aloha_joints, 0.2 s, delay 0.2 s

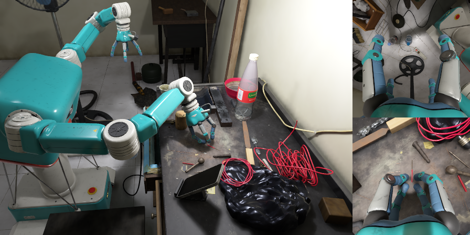R joints 106 42 -64 71 -127 99 43, 714 -222 30, 44 -38 -82, -90 -14 -42, 19, tips 0 -16 123, 16 0 123, 0 17 123, -16 0 123. L joints 112 97 -54 119 -57 110 -33, 392 341 146, 0 0 -100, 0 -100 0, 126, tips 0 73 123, 73 0 123, 0 -73 123, -73 0 123. Torso joints 86. Camera 528 -922 647, 8 81 -59, 100 -10 0
[1.963, 1.693, -0.944, 2.084, -0.999, 1.914, -0.577, 1.00, 0.000, 0.073, 0.123, 0.073, 0.000, 0.123, 0.000, -0.073, 0.123, -0.073, 0.000, 0.123, 1.845, 0.725, -1.116, 1.235, -2.217, 1.730, 0.750, 0.15, 0.000, -0.016, 0.123, 0.016, 0.000, 0.123, 0.000, 0.017, 0.123, -0.016, 0.000, 0.123, 0.086]

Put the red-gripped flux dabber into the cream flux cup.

[1.963, 1.692, -0.944, 2.084, -0.999, 1.915, -0.576, 1.00, 0.000, 0.073, 0.123, 0.073, 0.000, 0.123, 0.000, -0.073, 0.123, -0.073, 0.000, 0.123, 1.841, 0.720, -1.120, 1.194, -2.217, 1.711, 0.728, 0.07, 0.000, -0.012, 0.123, 0.012, 0.000, 0.123, 0.000, 0.011, 0.124, -0.012, 0.000, 0.124, 0.086]
